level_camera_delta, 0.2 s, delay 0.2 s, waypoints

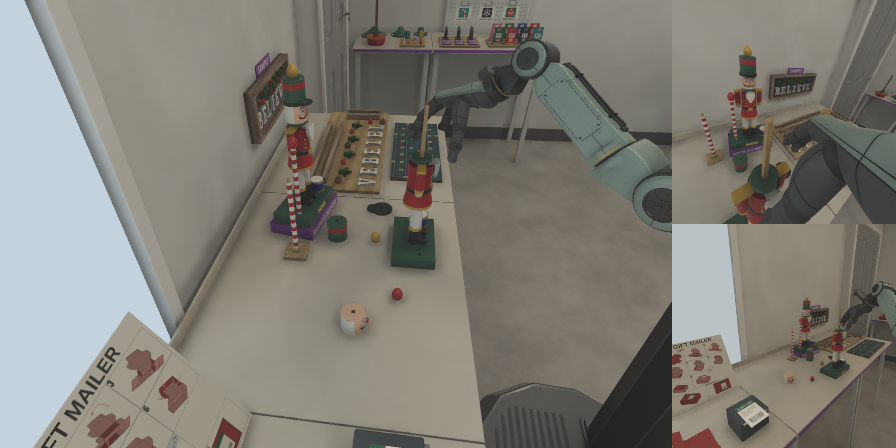R 210 445 881, -39 90 -20, -47 -1 88, 115, tips 20 -13 147, 31 126 149, 8 125 150, -13 49 80. Base. Camera 739, -2 61 80, 100 3 0

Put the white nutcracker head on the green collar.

R493462492500500500480t500515501i500487501m500490500r500499499 B500500500
